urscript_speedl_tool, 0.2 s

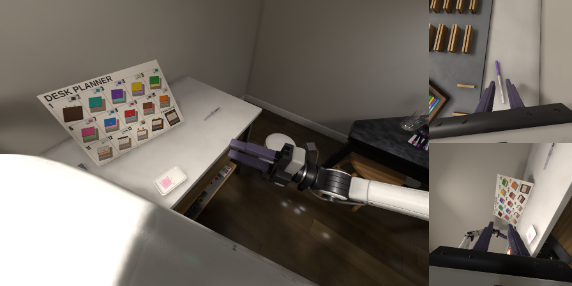R 54 344 250, -91 0 41, 0 100 0, 40. L -771 488 156, -14 94 -32, -90 1 43, 30. Base. Head 24 52. Camera 1344, 0 78 62, 100 0 0

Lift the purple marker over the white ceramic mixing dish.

speedl(in_tool([0.000, 0.000, 0.000, 0.00, 0.00, 0.00]), a=5) # right
rq_move(175) # right
speedl(in_tool([0.009, -0.003, 0.024, -0.01, 0.03, -0.18]), a=5) # left
rq_move(194) # left
set_base([0.000, 0.000, 0.00])
set_head([0.00, 0.00])
